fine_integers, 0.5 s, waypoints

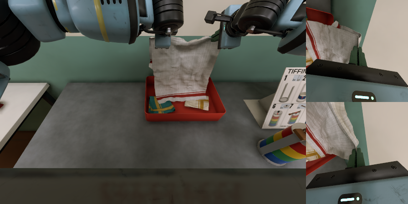R 648 -245 350, 79 0 -62, 62 1 79, 3. L 643 -29 356, 79 1 -61, 61 0 79, 2. Base. Head 0 52. Camera 160 0 562, 62 0 -79, 0 -100 0
64849,-24465,35049,16670,16896,8082,257,64297,-2860,35573,16719,16755,8346,207,0,0,0,8,9064

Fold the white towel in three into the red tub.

61445,-24484,38128,16685,16899,8063,557,60798,-2847,38658,16715,16761,8364,0,-9,10,0,15,9063
